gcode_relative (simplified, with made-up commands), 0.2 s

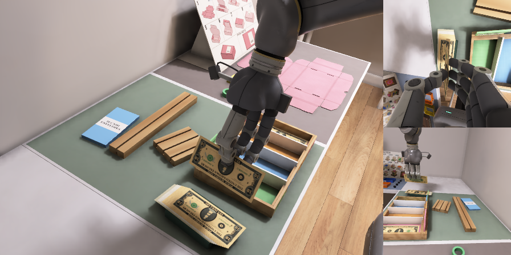R 462 29 166, 6 31 -95, -17 -93 -31, 0, tips 0 -10 174, 30 11 178, 0 12 178, -30 11 178. Camera 330 522 602, 33 -73 -60, -87 -48 10

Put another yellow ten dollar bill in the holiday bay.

G91 G1 X-5.0 Y-44.7 Z8.8 A0.1 B-0.2 C0.7 S0.0
